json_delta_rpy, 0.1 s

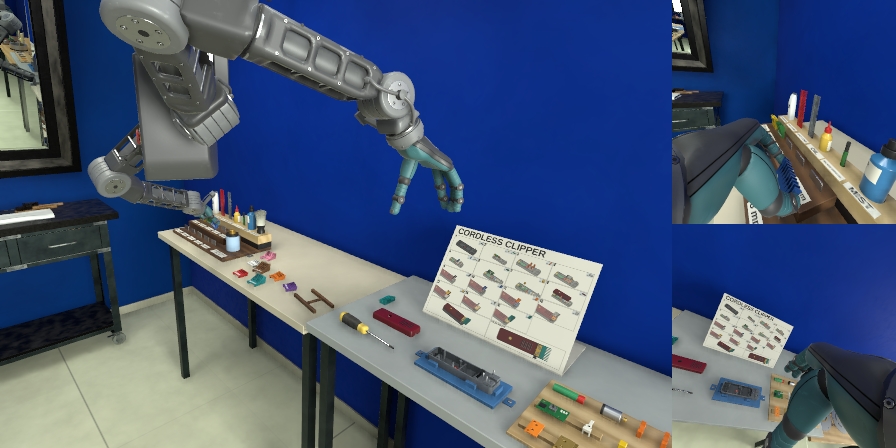R 392 -509 1341, 0 0 -100, 100 0 0, 96, tips 15 -12 123, 21 106 124, 4 106 125, -13 107 122. L 152 650 999, 59 26 -76, 24 -96 -15, 27, tips 15 -18 124, 15 -77 125, 6 -44 63, -11 -42 56. Base. Camera -63 -1132 1534, 39 87 -30, 92 -40 3

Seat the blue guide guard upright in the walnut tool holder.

{"left": {"position": {"x": -5.0, "y": 13.1, "z": -5.5}, "rotation": {"roll": 1.3, "pitch": -3.7, "yaw": 0.3}, "grip": 0.13}}
